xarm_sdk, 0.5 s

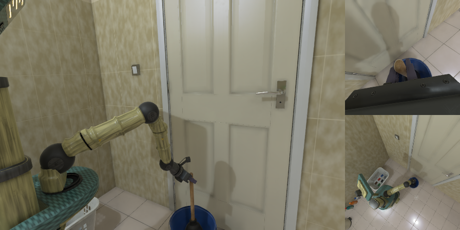R 623 -278 534, 63 -36 -69, -49 -87 0, 18. Camera -252 -737 1143, 82 54 -21, 54 -84 -5
arm.set_servo_cartesian([623.3, -278.3, 534.4, -179.9, -46.6, -29.6])
arm.set_gripper_position(139)

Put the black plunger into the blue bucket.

arm.set_servo_cartesian([621.4, -279.5, 420.3, -179.8, -46.2, -29.7])
arm.set_gripper_position(2)
